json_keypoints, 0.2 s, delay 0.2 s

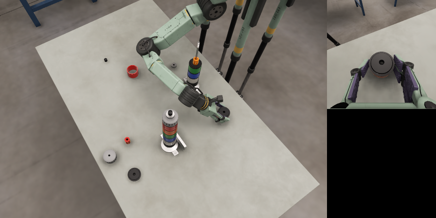R 410 395 33, -62 35 -71, 49 87 0, 61. Base. Camera 919 698 1117, -23 -39 -89, -84 54 -1
{"arm": {"points": [483.4, 353.3, 118.2, 389.4, 360.0, 33.4, 429.7, 430.8, 33.5]}, "base": [0.0, 0.0, 0.000]}

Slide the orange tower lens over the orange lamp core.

{"arm": {"points": [483.4, 351.8, 131.3, 391.9, 362.6, 46.4, 427.4, 425.1, 46.5]}, "base": [-0.1, 0.2, 0.000]}
